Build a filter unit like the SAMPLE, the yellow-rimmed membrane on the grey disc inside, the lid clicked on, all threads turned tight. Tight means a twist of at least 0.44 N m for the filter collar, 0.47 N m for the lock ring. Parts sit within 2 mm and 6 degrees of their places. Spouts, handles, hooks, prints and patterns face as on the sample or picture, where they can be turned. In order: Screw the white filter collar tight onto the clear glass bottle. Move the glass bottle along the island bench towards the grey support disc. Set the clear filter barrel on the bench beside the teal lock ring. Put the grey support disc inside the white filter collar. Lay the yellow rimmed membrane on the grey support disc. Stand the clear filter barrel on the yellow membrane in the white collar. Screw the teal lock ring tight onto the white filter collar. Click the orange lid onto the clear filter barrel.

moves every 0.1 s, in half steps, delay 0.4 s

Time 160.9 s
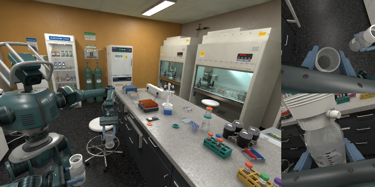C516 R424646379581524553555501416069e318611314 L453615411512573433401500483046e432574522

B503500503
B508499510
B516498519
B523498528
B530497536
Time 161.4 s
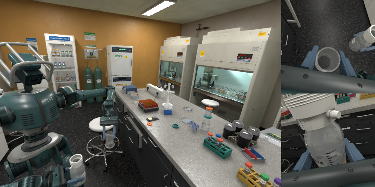C516 R424646379581524553555501416069e318611314 L453615411512573433401500483046e432574522

B536497544
B542497551
B547497557
B552497563
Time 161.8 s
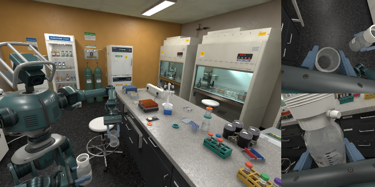C516 R434646381577524558560501420069e329611310 L460615415516573434403500477046e433574523

B556497569
B559496572
B562496576
B565497579
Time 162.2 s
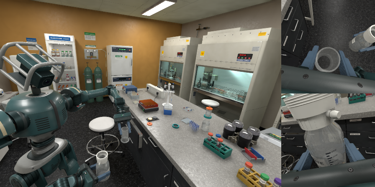C516 R458646389567524570572501431069e363611302 L478615426527573437408500461046e433574528

B567497581
B567497581
B567497581
B565497580
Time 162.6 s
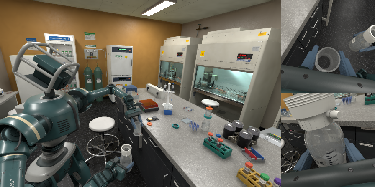C516 R488646405549524584586501449069e414611299 L499615446540573445419500441046e433574536

B564497578
B562497575
B558497570
B554497567
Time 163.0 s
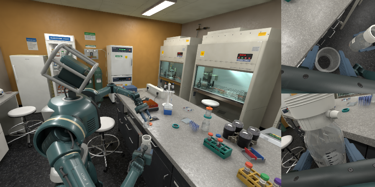C516 R516646431527524593596501472069e471611310 L517615474552573456436500423046e430574544

B549497561
B545497554
B539497547
B533497540
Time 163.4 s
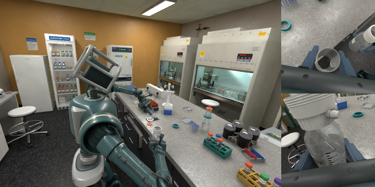C516 R536646460506524597600501494069e519611332 L527615502561573469455500411046e426574551

B527497533
B519498524
B512499516
B506499507
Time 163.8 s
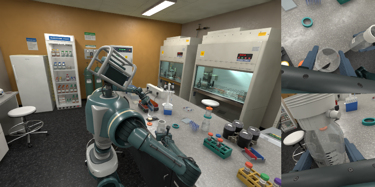C516 R545646482490524597600501510069e551611355 L530615523565573479469500405046e423574555

hold
hold
hold
hold
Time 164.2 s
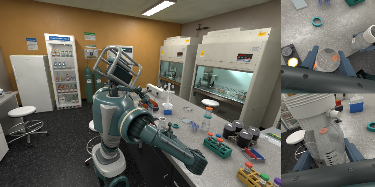C516 R548646492484524596599501517069e564611368 L530615531566573484476500403046e420574557

hold
hold
hold
L525512503500496500500
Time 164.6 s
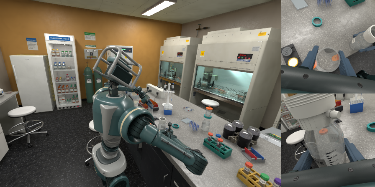C516 R548646492484524596599501516069e565611368 L530615531566573484476500403046e421574557

L552526509500490500500
L577540511500486500500
L589546514500484500500
L593550513501482498500
L593550513503482499500e597516487
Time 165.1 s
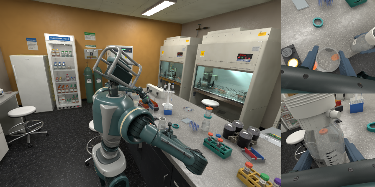C516 R548646492484524596599500516069e565611368 L534617531566573485478500402046e423574557

L589556514503482499500e592520481
L579566512500482500500e579530478
L558580511500482500500e564538477
L535584509501484498500
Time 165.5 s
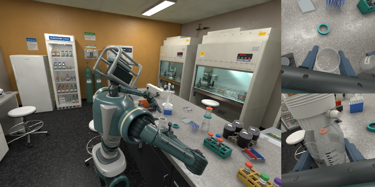C516 R548646492484524596599501516069e565611368 L553627535568573493490500401046e441577557

L518568504501488498500
L508546501
L504530501500496500500
L500522500
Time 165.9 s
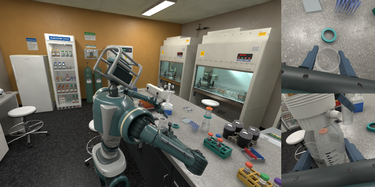C516 R548646492484524596599501516069e565611368 L569643537568573502503500400046e459583553

L500510500
hold
hold
L498502499502500501523
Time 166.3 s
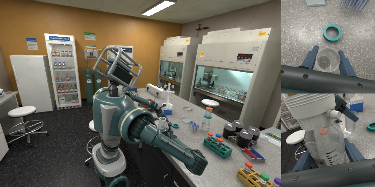C516 R548646492484524596599501516069e565611368 L570653538568573506508500400046e463590550

L498500499
L500500500
hold
hold
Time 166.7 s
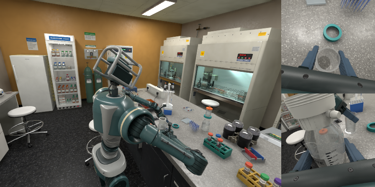C516 R548646492484524596599501516069e565611368 L571653538568573506508500400046e463591550

L496496499
L479478499
L461458501500500500487
L445446511
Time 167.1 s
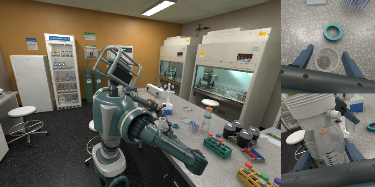C516 R548646492484524596599501516069e565611368 L570653538568573506508501400069e463591550

L435448527498500499500e431464526
L444470560499500497500
L457496588
L462512603501498498500
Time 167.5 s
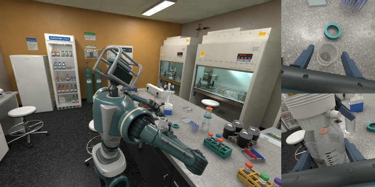C516 R548646492484524596599501516069e565611368 L565647538568573506508501400062e458589552

L464516602501498496500
L465532596
L470546587500500496500
L478552564
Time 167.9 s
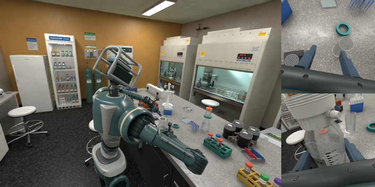C516 R548646492484524596599501516069e565610368 L553642552569572506508500400056e444584556

L485544539501498498500
L494526517
Le506498500
L500500500
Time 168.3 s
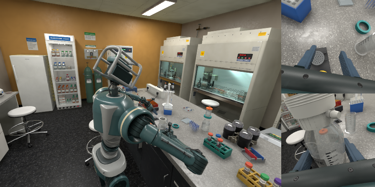C516 R548646492484524596599501516069e565610368 L546651573571570507509500400056e437588556

hold
hold
hold
L504514501
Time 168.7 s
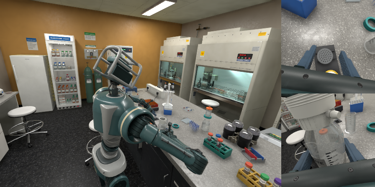C516 R548646492484524596599501516069e565610368 L545655576572570507510500401056e437589556

L508526503
L506530502
L503526503
L500526500
L500522500
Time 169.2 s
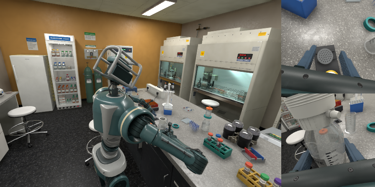C516 R548646492484524596599501516069e565610368 L545656576571570508510500401056e438589556

L500512500
L500504500
hold
L500500500500500500486
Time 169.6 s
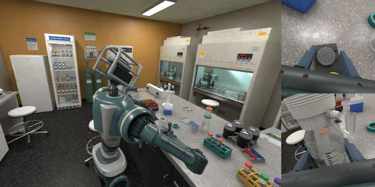C516 R548646492484524596599501516069e565610368 L546662576571570507510500401056e441593555

hold
hold
hold
hold
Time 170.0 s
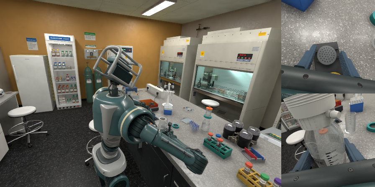C516 R548646492484524596599501516069e565610368 L546664576571570507510500401056e441594555

L500498500500500500495
hold
L500500500
hold
L500496500
L500476496500502500500
L498450493
L497422484500504500500
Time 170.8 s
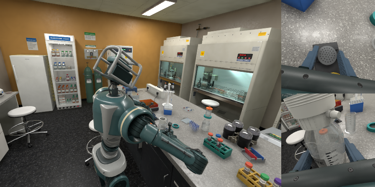C516 R548646492484524596599501516069e565610368 L546664576571570507510500401046e441593555

L499404474500506500500
L498396471500506500500
L498396470500508500500e475454505
L498400461500508500500
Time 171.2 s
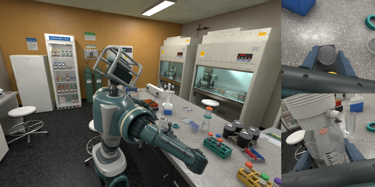C516 R548646492484524596599501516069e565610368 L546656575571570507509500400046e439591556

L497402452497508501500
L496412437498508499500
L493426421500510500500
L493446410500508500500
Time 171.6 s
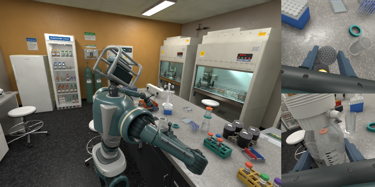C516 R548646492484524596599501516069e565610368 L546634568572569503504501400046e434581557

L493462399498508499500
L491480392498508499500
L492492390500508500500e515484499
L490498388500508500500
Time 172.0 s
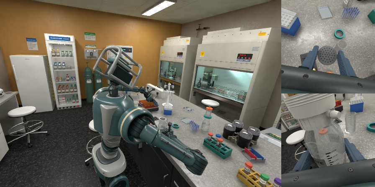C516 R548646492484524596599501516069e565611368 L544614551572570498497501400046e430574557

L490500388500508500500
L490502388500508500500
L490500390498508499500
L490500388497508501500
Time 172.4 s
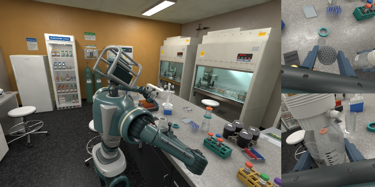C516 R548646492484524596599501516069e565611368 L542612530572569495492501400046e431572557

L491500392499508502500e568492489
L492500412500506500500e561488486
L495500434500504500500
L496500464
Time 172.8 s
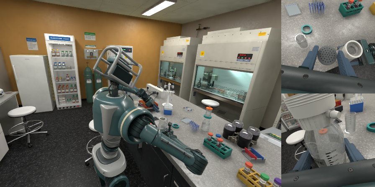C516 R548646492484524596599501516069e565611368 L540612505571569490486500401046e439571557

hold
hold
hold
L518504498
